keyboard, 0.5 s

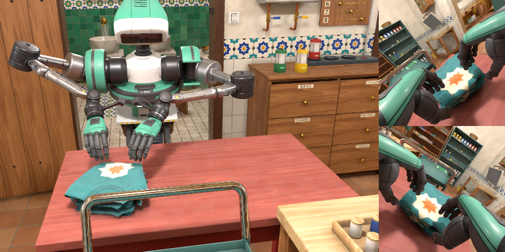R -297 552 1162, 19 94 -27, 12 -30 -95, 42, tips 15 18 124, 21 75 126, 4 76 126, -13 76 122, -28 78 110. L -187 551 1150, -24 95 -23, 31 29 90, 44, tips 15 -17 124, 21 -76 125, 4 -76 125, -13 -77 122, -28 -79 109. Base. Camera 644, -1 36 93, 100 1 0

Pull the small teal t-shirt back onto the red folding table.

R> a15 r36 s1 i5 e3 j1 z9 thumb 0 -3 0 index 0 3 0 middle 0 3 0 ring 0 4 0 little 0 4 0 L> d14 r36 s4 i4 q3 l2 z7 thumb 0 2 0 index 0 -2 0 middle 0 -2 0 ring 0 -1 0 little 0 -2 0
